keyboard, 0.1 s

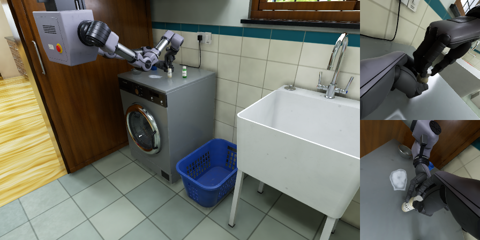R -94 448 1691, 0 100 0, -56 0 83, 12, tips 20 35 123, 22 63 125, 5 60 125, -12 43 56, -28 40 51. L -97 484 1693, 42 46 -78, -88 1 -47, 22, tips 19 -29 124, 22 -66 124, 5 -65 122, -12 -43 56, -28 -40 51. Base. Camera 1384, -1 48 88, 100 3 0

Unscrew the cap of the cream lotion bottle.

R> x12 L> x15 thumb -2 1 -1 index 0 -1 1 middle 0 -1 0
